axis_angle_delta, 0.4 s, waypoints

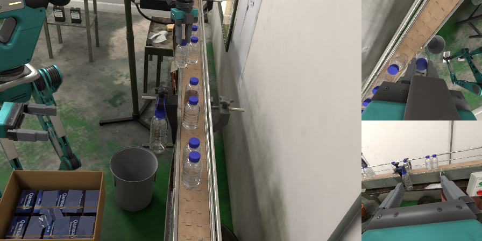R 471 -64 906, 63 77 -9, 77 -64 0, 94. L 347 574 921, 13 -4 -99, -28 -96 0, 29. Camera 1184 -328 1535, -51 57 -64, 69 72 10

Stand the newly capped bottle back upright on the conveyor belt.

right position: 0.0 0.0 0.0
left position: 1.2 3.3 -1.1; rotation: -0.01 -0.03 1.00 11.8; gripper: 0.0
